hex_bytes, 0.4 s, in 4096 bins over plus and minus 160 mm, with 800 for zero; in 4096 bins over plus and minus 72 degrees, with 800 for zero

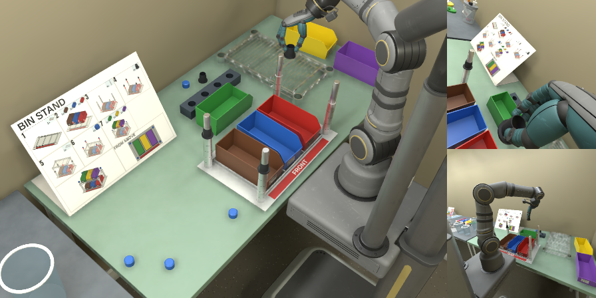R 194 824 1131, -6 97 -23, -97 0 24, 17, tips 13 22 104, 18 51 106, 3 53 105. Base. Camera 1146, 1 74 67, 100 -1 0

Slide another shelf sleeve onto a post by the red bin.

8143768C98487FF6F1F74800800800800800800800800800800800800
